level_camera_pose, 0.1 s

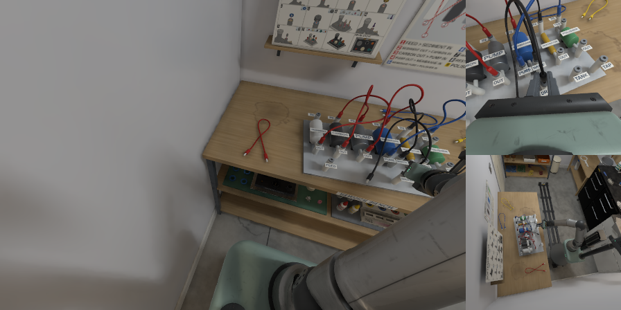R 599 506 318, 44 58 68, 84 -1 -54, 14. Base. Camera 1422, 0 80 59, 100 0 0
R650627329544558568584499446014 B500500500

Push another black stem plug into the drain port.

R650628329544558568584499446000
